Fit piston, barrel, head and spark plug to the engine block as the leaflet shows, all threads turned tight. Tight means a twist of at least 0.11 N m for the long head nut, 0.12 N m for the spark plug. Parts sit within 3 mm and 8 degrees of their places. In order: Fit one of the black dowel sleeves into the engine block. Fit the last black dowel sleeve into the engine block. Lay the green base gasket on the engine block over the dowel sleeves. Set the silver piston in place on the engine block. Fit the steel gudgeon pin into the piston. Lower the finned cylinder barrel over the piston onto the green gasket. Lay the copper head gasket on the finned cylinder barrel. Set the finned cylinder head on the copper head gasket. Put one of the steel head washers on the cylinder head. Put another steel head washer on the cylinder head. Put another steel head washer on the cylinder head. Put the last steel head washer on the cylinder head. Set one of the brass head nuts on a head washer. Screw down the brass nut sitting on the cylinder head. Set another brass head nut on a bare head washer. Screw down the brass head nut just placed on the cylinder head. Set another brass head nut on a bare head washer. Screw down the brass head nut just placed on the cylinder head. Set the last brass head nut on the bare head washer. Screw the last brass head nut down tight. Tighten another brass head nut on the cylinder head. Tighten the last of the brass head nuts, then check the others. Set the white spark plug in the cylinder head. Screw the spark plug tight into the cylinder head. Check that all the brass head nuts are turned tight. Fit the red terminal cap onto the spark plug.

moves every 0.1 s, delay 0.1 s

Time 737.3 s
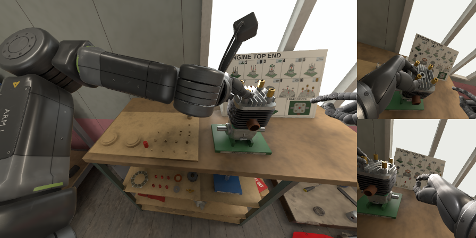C539 R591555306468582547530462587000t533578594i529610621m505540564r490538559l478537555e624519187 L547541325586550514516500401001t515465624i516442626m506456568r490460559l479460554e435509311 E525530

L498498500500508500500m500500497r500499498l500499498
L498498501500510500500
L499498501500510500500m500499497r500499498l500499499
L499498501501508499500
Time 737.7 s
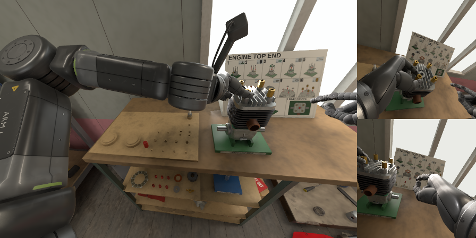C539 R591555306468582547530462587000t533578594i529610621m505540564r490538559l478537555e624519187 L547541325586550505506500400001t515465624i517442626m506456564r490459557l478459551e431512312 E525530

L498498500501506499500
hold
L499498500
hold
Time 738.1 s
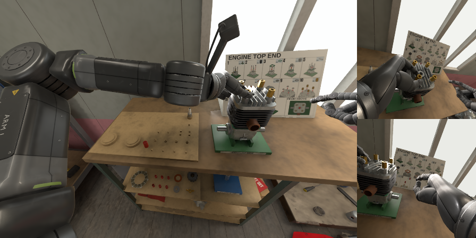C539 R591555306468582547530462587000t533578594i529610621m505540564r490538559l478537555e624519187 L547541325587550499499501400002t515466624i517443626m506455563r490458556l478458551e427514313 E525530

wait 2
L499498500500504500500e495499498
L499498501500509500500
L499498501500511500500
L498499501500509500500
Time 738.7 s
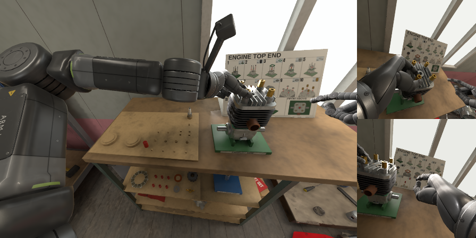C539 R591555306468582547530462587000t533578594i529610621m505540564r490538559l478537555e624519187 L547541325586550491490500401002t515466624i517443626m506455563r490458556l478458551e425515312 E525530

L498499500500505500500
hold
L497498500
Lt504479492r499499500
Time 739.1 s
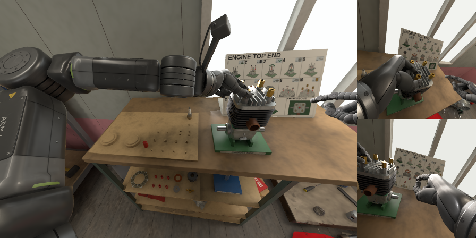C539 R591555306468582547530462587000t533578594i529610621m505540564r490538559l478537555e624519187 L547540325586550487485500401001t515465624i517443626m506455563r490458556l478458551e424516312 E525530

hold
L496499501500502500500
L496499501500506500500
L495499502500508500500
L495499502500508500500
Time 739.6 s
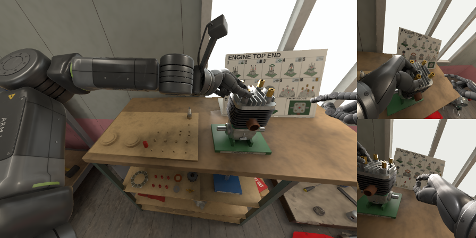C539 R591555306468582547530462587000t533578594i529610621m505540564r490538559l478537555e624519187 L547541325584550482478500402001t516465624i517443626m506455563r489457556l478458551e422517312 E525530

L495498502500506500500
L495498501
hold
hold
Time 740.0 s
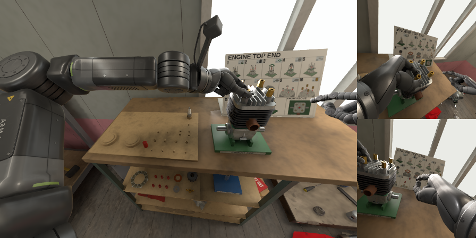C539 R591555306468582547530462587000t533578594i529610621m505540564r490538559l478537555e624519187 L547541325583550477473501404001t516465624i517444626m506455563r489457556l478458551e421518312 E525530

L497498500t501489497i501511496
L499499500t500501500i500501500
L499498500i500499500
Lt500501500i500498500
L499498499t500501500i500498500
L499497499t500502500i500498500
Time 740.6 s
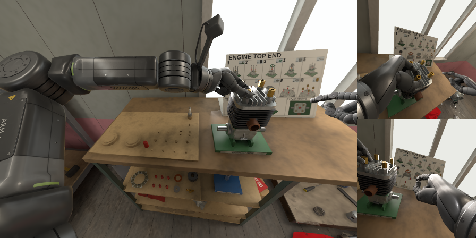C539 R591555306468582547530462587000t533578594i529610621m505540564r490538559l478537555e624519187 L547540326583550477473500404005t516468625i517441626m506455563r489457556l478458551e422518312 E525530

L499491500t500507499i499491499m500501504r500501502l501502502e500492496
L499484500t500506500i499492500r500502506l500501503
L499476501t499503500m500501508r500500505l501502506
L499475505500501500500i499499500m500500505r500500503l500500504
